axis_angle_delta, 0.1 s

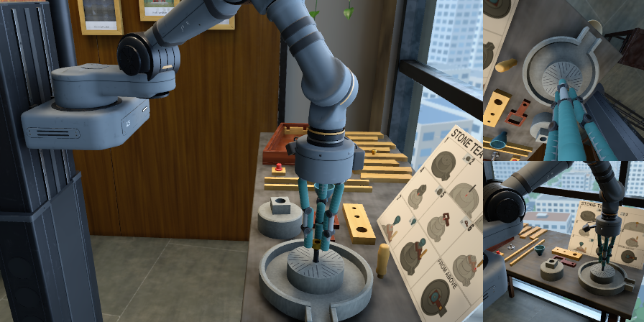R 573 -215 110, 0 0 -100, -23 -97 0, 20. Base. Camera 480 -914 545, -7 93 -37, 100 7 0

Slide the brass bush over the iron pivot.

position: 0.0 0.1 -0.6; gripper: 1.4
